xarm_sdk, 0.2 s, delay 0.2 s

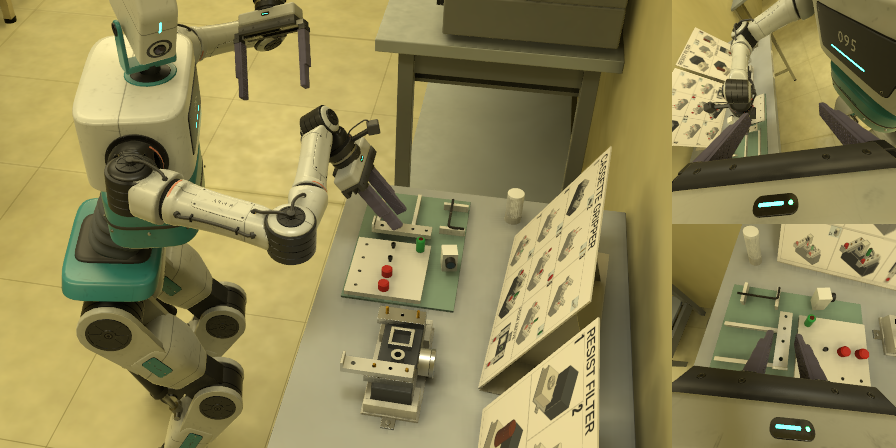R 543 -116 53, 59 -16 -79, -26 -97 0, 40. L 303 60 261, 1 -78 -63, -92 25 -32, 128. Base. Camera 368 -1552 1269, 3 76 -65, 100 -5 -2
right.set_servo_cartesian([543.5, -115.7, 53.0, 179.9, -37.6, -14.8])
right.set_gripper_position(265)
left.set_servo_cartesian([303.1, 60.2, 260.9, -153.3, -45.0, -124.7])
left.set_gripper_position(850)
base.move(0.0, 0.0, 0.0)

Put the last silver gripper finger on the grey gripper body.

right.set_servo_cartesian([544.9, -116.1, 50.6, 180.1, -37.7, -14.7])
left.set_servo_cartesian([303.3, 60.1, 260.7, -153.3, -45.0, -124.8])
